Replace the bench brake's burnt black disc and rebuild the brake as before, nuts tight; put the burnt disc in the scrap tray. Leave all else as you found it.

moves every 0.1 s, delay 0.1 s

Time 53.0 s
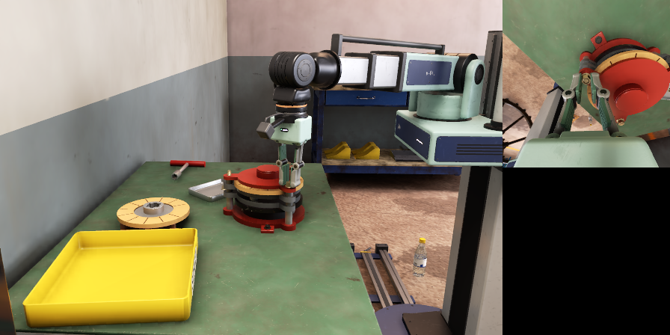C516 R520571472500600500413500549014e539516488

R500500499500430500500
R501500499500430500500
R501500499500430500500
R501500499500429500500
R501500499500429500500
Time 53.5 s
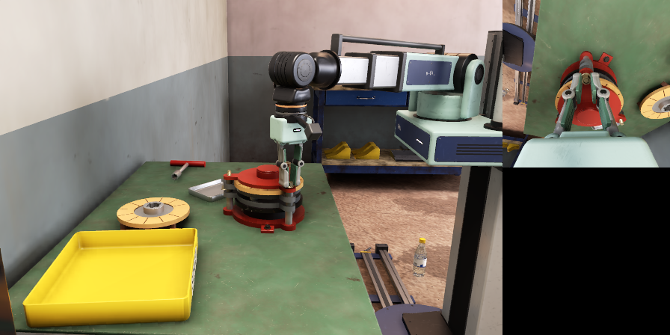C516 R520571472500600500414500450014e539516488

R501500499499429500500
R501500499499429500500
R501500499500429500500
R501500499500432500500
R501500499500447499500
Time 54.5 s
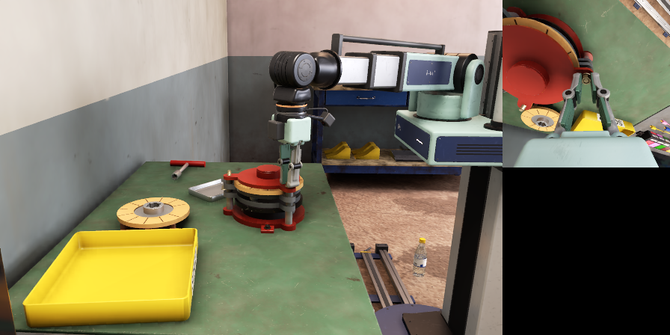C516 R520571472500600500550500413014e539516488

R500500500
hold
hold
hold
R500500500500500500510
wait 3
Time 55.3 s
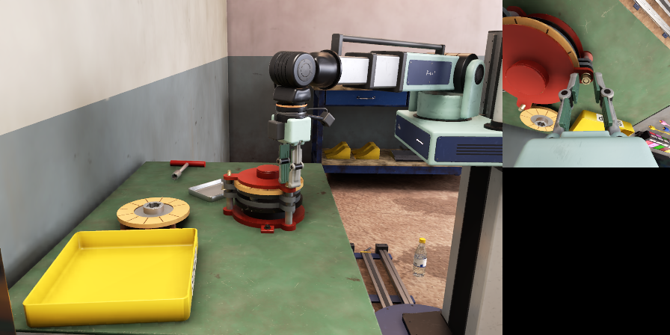C516 R520571472500600500550500413024e539516488

R500500500500502500500
R501500500500519500500
R501500499500541500500
R501500499500560500500
R500500500500568500500
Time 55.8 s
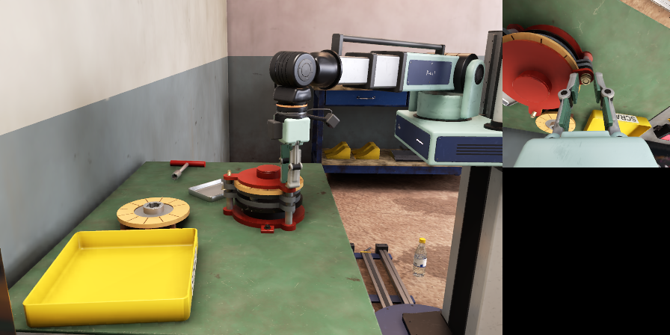C516 R520571472500600500515500401024e539516488

R500500500500570500500
R500500500500571500500
R500500500500571500500
R500500500500571500500
R500500500500570500500
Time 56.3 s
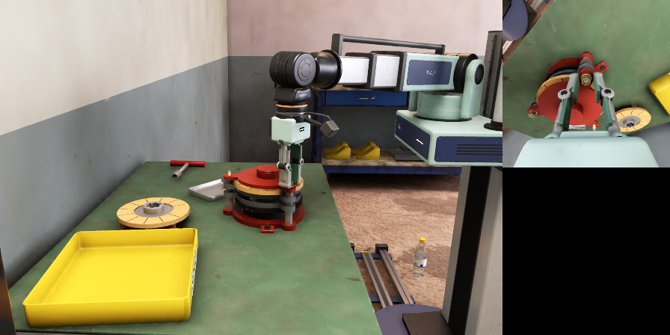C516 R520571472500600500429500430024e539516488

R500500500500570500500
R500500500500571500500
R500500500500571500500
R500500500500571500500
R500500500500570500500
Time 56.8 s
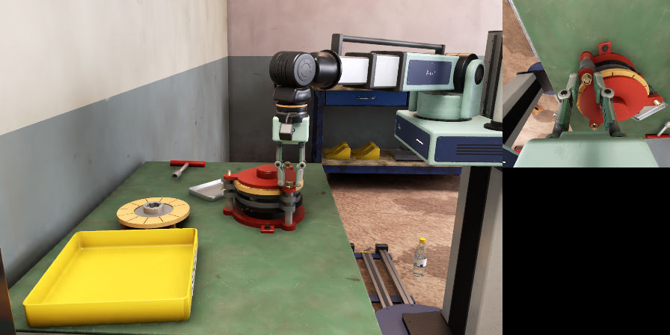C516 R520571472500600500403500526024e539516488

R500500500500570500500
R500500500500571500500
R500500500500571500500
R500500500500571500500
R500500500500570500500
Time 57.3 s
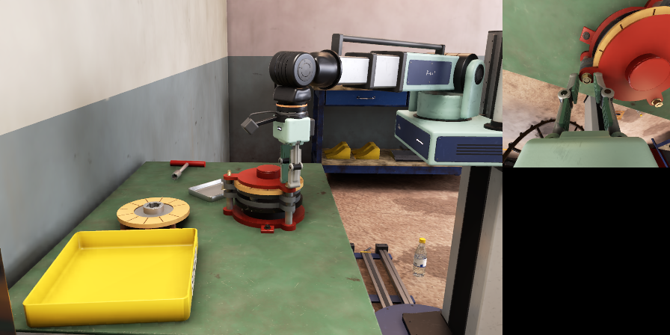C516 R520571472500600500484500599024e539516488

R500500500500570500500
R500500500500570500500
R500500500500571500500
R500500500500571500500
R500500500500571500500
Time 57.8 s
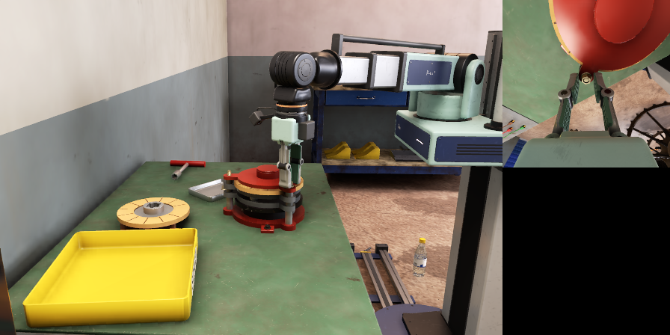C516 R520571472500600500577500564024e539516488

R500500500500571500500
R500500500500570500500
R500500500500570500500
R500500500500569500500
R500500500500556500500
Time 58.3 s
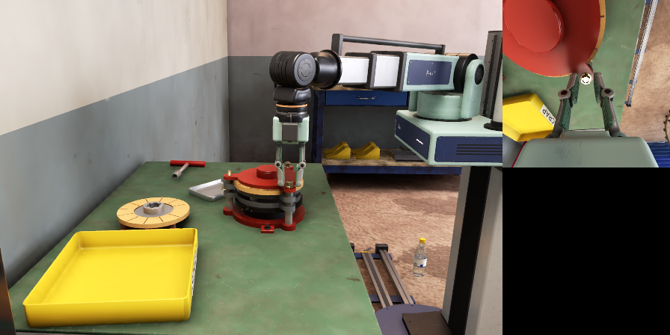C516 R520571472500600500597500476024e539516488

R500500500500539500500
R500500500500520500500
hold
hold
R500500500500500500476
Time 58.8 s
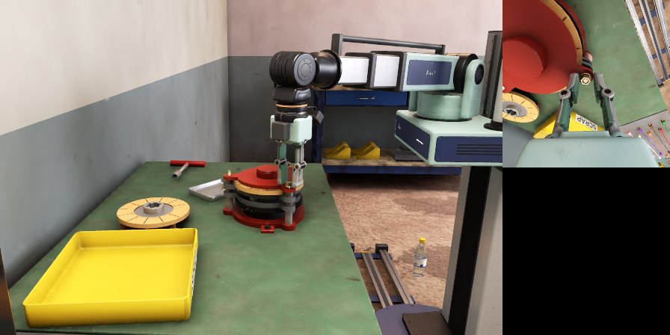C516 R520571472500600500576500436024e539516488

hold
hold
hold
R501500499500499500500
R501500499500481500500
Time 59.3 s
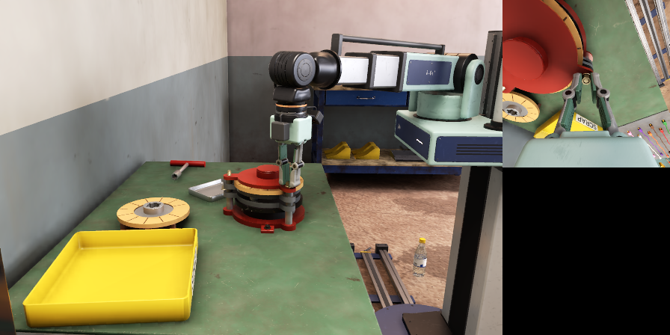C516 R520571472500600500577500436014e539516488

R501500499500459500500
R501500500500440500500
R500500500500432500500
R500500499500429500500
R501500499500429500500
